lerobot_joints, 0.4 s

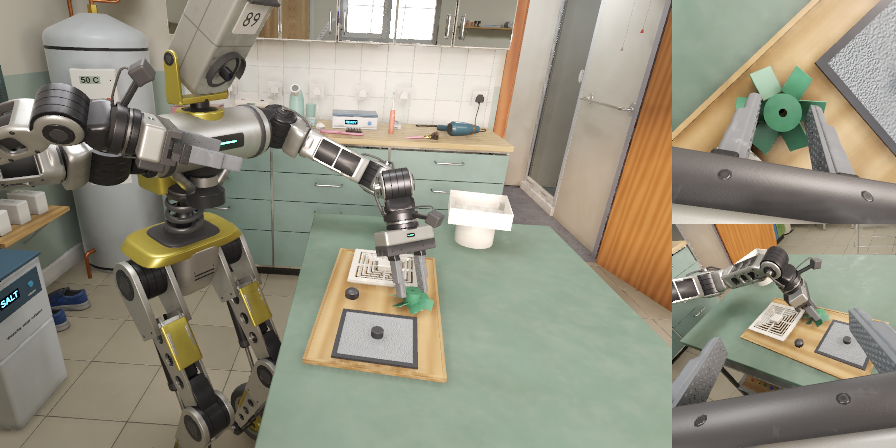R joints 60 94 -34 129 -33 46 -38, 350 -183 1163, 38 87 -31, 92 -40 0, 110. L joints 61 30 -58 94 -126 85 27, 547 105 879, 38 -18 -91, -42 -91 0, 41. Torso joints 357. Base. Camera 897 -596 1334, -57 73 -39, 78 63 4
{"right_j1.pos": 60.0, "right_j2.pos": 94.3, "right_j3.pos": -34.0, "right_j4.pos": 129.0, "right_j5.pos": -32.9, "right_j6.pos": 45.7, "right_j7.pos": -38.4, "right_grip.pos": 100, "left_j1.pos": 61.3, "left_j2.pos": 29.8, "left_j3.pos": -58.1, "left_j4.pos": 94.4, "left_j5.pos": -126.2, "left_j6.pos": 85.0, "left_j7.pos": 27.4, "left_grip.pos": 37, "t1.pos": 357.4, "forward.pos": 0.0, "left.pos": 0.0, "turn_left.pos": 0.0}

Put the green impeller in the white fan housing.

{"right_j1.pos": 60.0, "right_j2.pos": 94.4, "right_j3.pos": -34.1, "right_j4.pos": 129.0, "right_j5.pos": -32.9, "right_j6.pos": 45.7, "right_j7.pos": -38.5, "right_grip.pos": 100, "left_j1.pos": 62.1, "left_j2.pos": 29.9, "left_j3.pos": -57.6, "left_j4.pos": 94.7, "left_j5.pos": -125.6, "left_j6.pos": 86.1, "left_j7.pos": 27.9, "left_grip.pos": 0, "t1.pos": 357.4, "forward.pos": 0.0, "left.pos": 0.0, "turn_left.pos": 0.0}
